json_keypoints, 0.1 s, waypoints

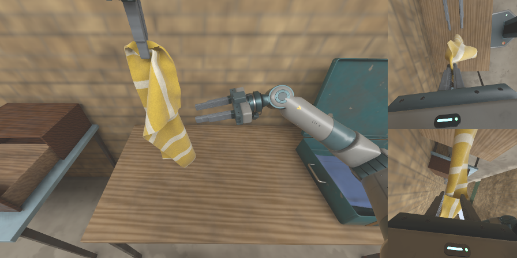R 565 -19 416, 5 96 -26, -98 0 -18, 50. L 561 126 617, 21 0 -98, -98 0 -21, 7. Base. Head 0 42. Camera 140 -1 725, 74 0 -67, 0 -100 0
{"right": {"points": [559.7, -134.8, 448.1, 599.8, -19.1, 422.7, 530.5, -19.3, 410.2]}, "left": {"points": [535.8, 126.0, 734.2, 548.1, 126.4, 614.1, 574.0, 126.4, 619.7]}, "base": [0.0, 0.0, 0.000], "head": [0.000, 0.732]}

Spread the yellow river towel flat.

{"right": {"points": [561.4, -151.4, 406.7, 600.3, -34.9, 383.2, 530.8, -35.2, 371.9]}, "left": {"points": [535.9, 126.6, 734.4, 548.1, 127.0, 614.3, 573.9, 127.1, 619.8]}, "base": [-0.2, 0.6, 0.000], "head": [0.001, 0.734]}
